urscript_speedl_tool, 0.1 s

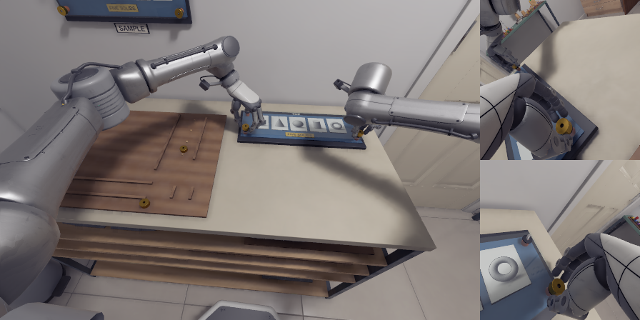R 403 458 536, 0 100 -1, 88 0 47, 29, tips 15 28 134, 26 74 136, 7 73 135, -11 45 65. L 20 459 568, -1 100 -1, -92 0 39, 27, tips 15 -29 133, 26 -72 135, 7 -73 135, -11 -47 60. Base. Camera 508, 0 75 66, 100 0 0

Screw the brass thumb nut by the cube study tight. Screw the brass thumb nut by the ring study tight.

speedl(in_tool([-0.006, -0.004, -0.006, -0.04, 0.00, -1.79]), a=5) # right
rq_move(184) # right
set_thumb([0.000, 0.000, 0.000]) # right
set_index([0.000, 0.000, 0.000]) # right
set_middle([0.000, 0.012, 0.001]) # right
set_ring([0.001, -0.008, 0.010]) # right
speedl(in_tool([0.000, 0.000, 0.000, 0.01, -0.03, -1.78]), a=5) # left
rq_move(185) # left
set_thumb([-0.002, 0.009, 0.010]) # left
set_index([0.000, -0.009, 0.000]) # left
set_middle([0.000, 0.000, 0.000]) # left
set_ring([0.000, 0.001, 0.022]) # left
set_base([0.000, 0.000, 0.00])
